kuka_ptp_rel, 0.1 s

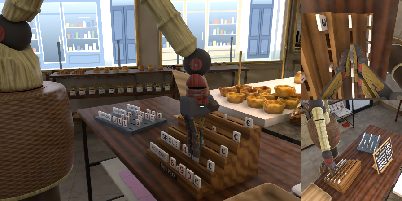R joints 49 35 35 75 1 34 -133, 445 -475 106, 1 0 -100, -99 12 -1, 5. Torso joints 372. Base. Camera -116 -1021 473, 56 79 -25, 81 -58 -2

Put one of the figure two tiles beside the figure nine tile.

PTP_REL {A1 0.03, A2 0.16, A3 0.05, A4 -0.07, A5 0.01, A6 -0.14, A7 -0.04}
GRIP(0.0)
